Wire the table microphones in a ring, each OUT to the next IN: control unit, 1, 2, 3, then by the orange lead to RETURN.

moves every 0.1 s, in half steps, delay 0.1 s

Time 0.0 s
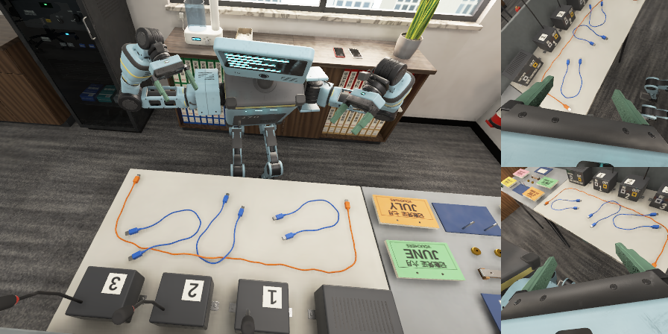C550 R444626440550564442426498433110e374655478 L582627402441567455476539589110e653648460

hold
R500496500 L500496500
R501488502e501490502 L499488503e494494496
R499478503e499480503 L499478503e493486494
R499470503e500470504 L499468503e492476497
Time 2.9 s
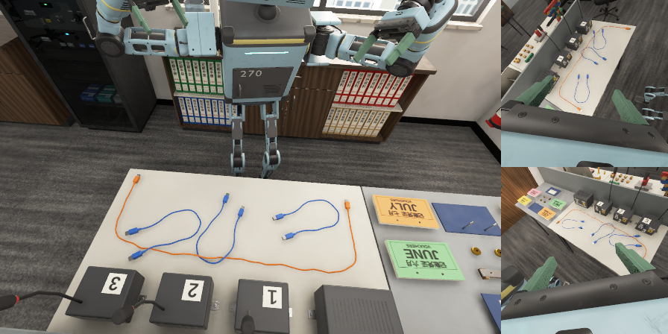C550 R444570440550564441426497433110e374598487 L582571402441567455476539589110e645596461

R499500498
hold
hold
hold
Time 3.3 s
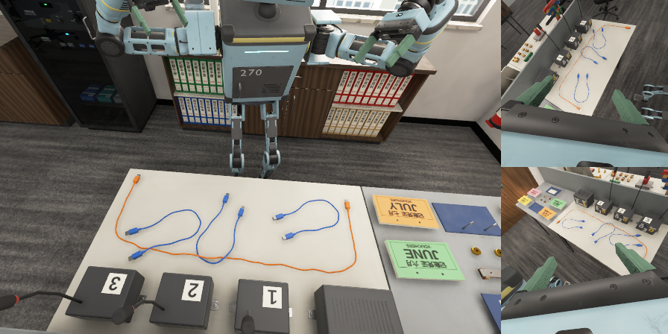C550 R444570440551564442426498433110e374598487 L582571402442568455476539589110e645596461

B501499499
B508496494
B520489486
L497500493 B532482477
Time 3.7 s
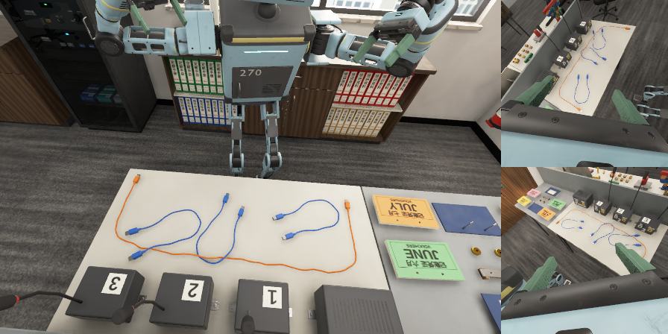C550 R443569440550564441425497434110e373598486 L580571400441567455477539589110e644596459

B543475469
B549471464
B552470463
B550471464
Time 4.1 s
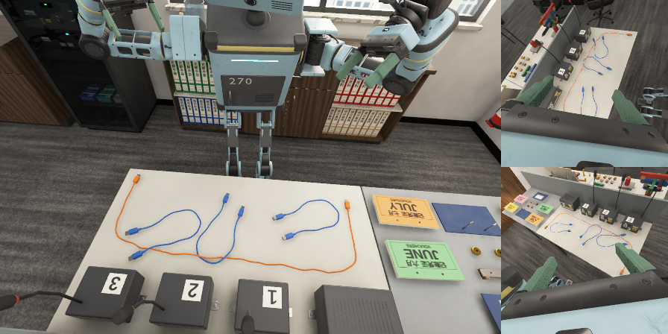C550 R426570426544564437419498442110e362598481 L559571374437568462486539591110e630596431

B544474467
B535479474
B524486482
B511494492
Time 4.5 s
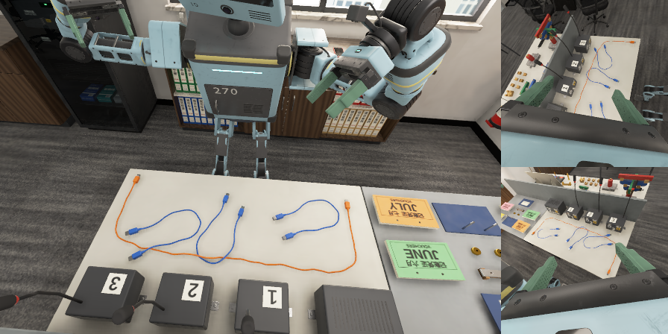C550 R408570415538564433414498449110e350598476 L536571351434568468494538592110e611596400

hold
hold
hold
hold
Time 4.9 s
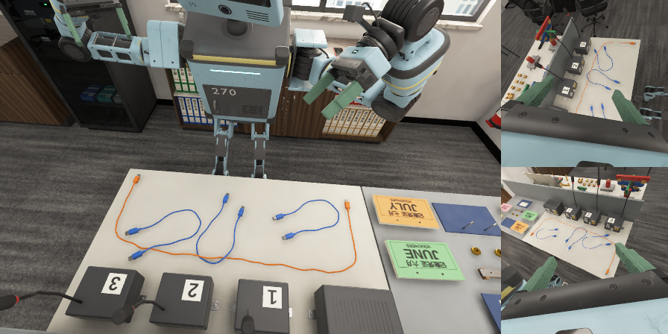C550 R408570416538564433414498450110e348598475 L536571351434567468495539592110e609596396

hold
hold
hold
hold
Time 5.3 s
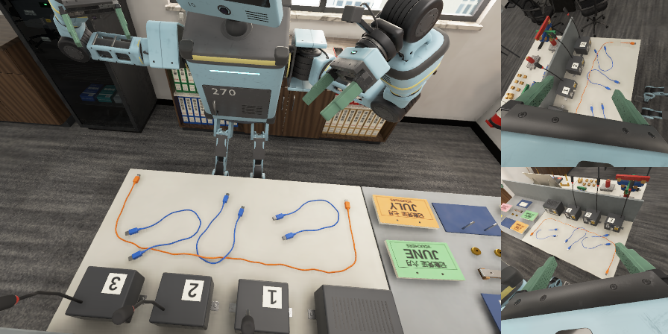C550 R408570415538564433414498450110e348597476 L535571350434568468495539592110e609596396

hold
L501524497502498499496
L505550496504496500489
L509576492509494501500
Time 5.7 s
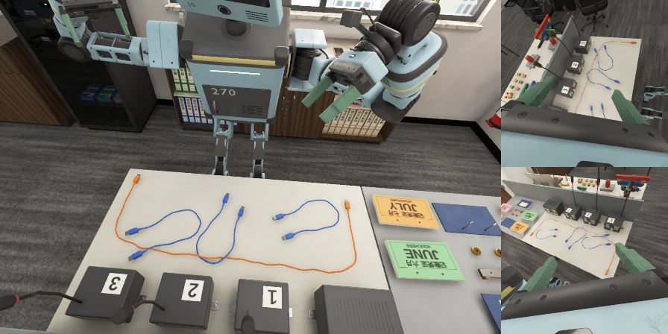C550 R407570415538564433414498450110e348597476 L535574350434568468494538592101e609597396

L513592490512492502492
L511602491512490502500
L511604491510490502493
L511604491510492502500
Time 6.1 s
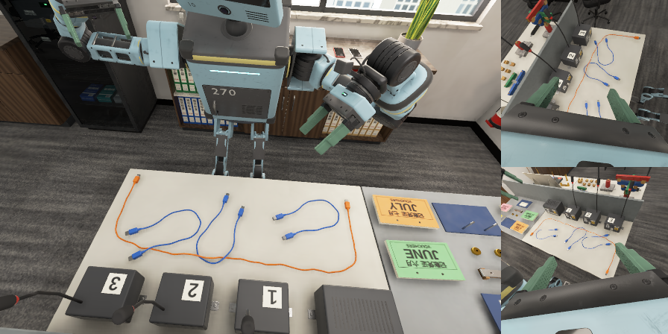C550 R408570415538564433414498450110e348598475 L538594348435570469487530594085e615607401

L511604491512492502492
L511602491512492502500
L511602489510492502493
L511604491510490502500
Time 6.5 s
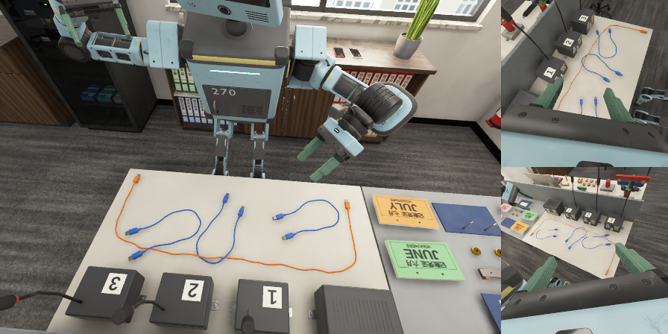C550 R408570415538564433414498450110e348598476 L540617345436571471481522596070e620617409

L511604491510490502493
L511602491510492504500
L511602489510492504492
L511604491509492505500
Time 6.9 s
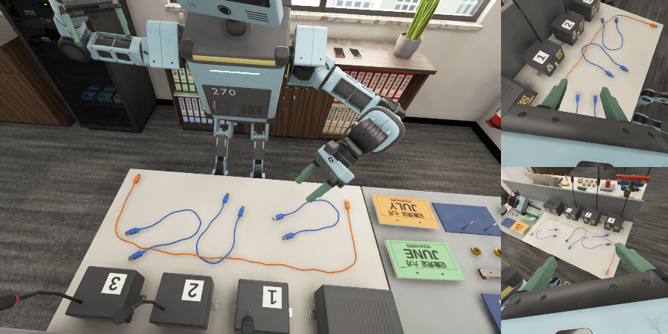C550 R408570415538564433414498450110e348597476 L542639343436571472474514596055e623625415

L511602491509492505493e504524520
L513602490509490505500
L511602491509490505493
L509602492509492505500
